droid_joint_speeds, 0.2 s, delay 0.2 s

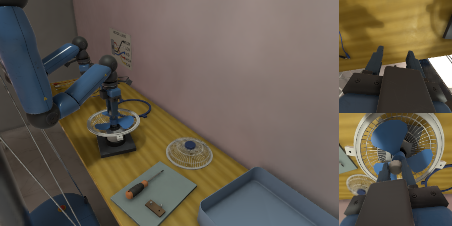R joints -23 -3 117 0 -114 -164, 379 -91 203, 0 -1 -100, -11 99 -1, 29. L joints 4 -8 124 0 -112 -26, 384 239 218, 8 0 -100, -37 -93 -3, 55. Torso joints 831. Base. Camera 43 -947 718, 53 68 -50, 80 -59 5

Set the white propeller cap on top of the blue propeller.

[-0.01, 0.00, -0.01, 0.00, 0.00, -0.01, 0.74, 0.00, 0.00, -0.01, 0.00, 0.00, 0.00, 0.41, 0.000, 0.000, 0.000, 0.00]
